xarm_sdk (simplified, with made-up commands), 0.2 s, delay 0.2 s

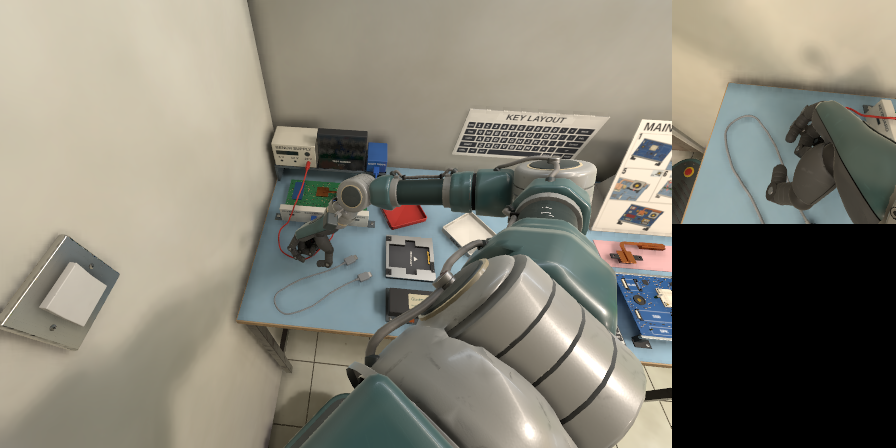R 390 -232 70, -35 35 -87, 87 45 -18, 18, tips 17 24 106, 17 70 107, 7 44 74, -10 40 66, -21 39 60. Base. Head -42 55. Camera 105 -54 719, 42 -38 -82, -67 -74 0
arm.set_servo_cartesian([389.8, -231.9, 70.3, -168.5, -27.6, 111.9])
arm.set_gripper_position(158)
arm.move_thumb(17.2, 23.9, 106.2)
arm.move_index(17.0, 69.8, 107.3)
arm.move_middle(6.5, 43.8, 74.0)
arm.move_ring(-9.8, 40.5, 65.9)
arm.move_little(-21.0, 38.8, 59.6)
base.move(0.0, 0.0, 0.0)
head.move(-42.3, 55.0)

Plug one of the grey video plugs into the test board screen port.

arm.set_servo_cartesian([391.0, -244.9, 69.9, -169.7, -28.6, 129.8])
arm.set_gripper_position(159)
arm.move_thumb(16.8, 23.7, 107.0)
arm.move_middle(6.5, 43.8, 74.1)
arm.move_ring(-9.9, 40.6, 66.0)
arm.move_little(-20.7, 38.7, 59.5)
base.move(0.1, 0.0, 0.0)
